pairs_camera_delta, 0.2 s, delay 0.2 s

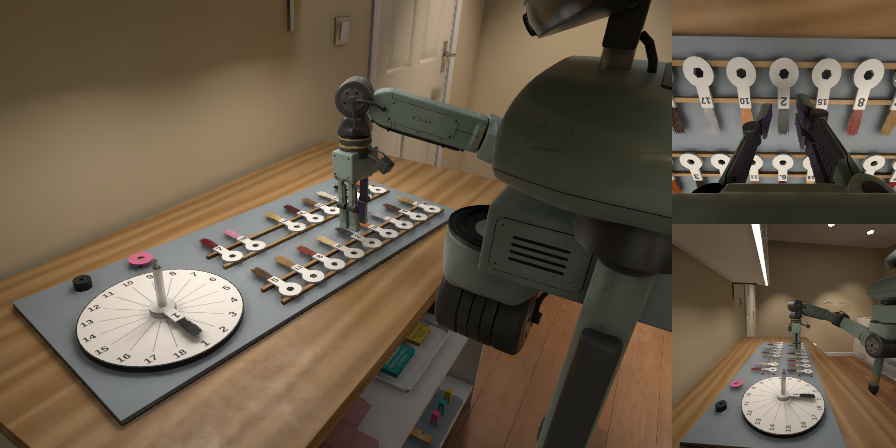R 42 -13 1033, 3 91 41, -65 32 -68, 30. Base. Camera 518, 3 -89 -45

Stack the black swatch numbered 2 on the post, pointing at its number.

position x=-10 y=+19 z=+18 rotation rx=+0.7 ry=+0.0 rz=+0.0 | base forward=+0 left=+0 turn_left=+0.0
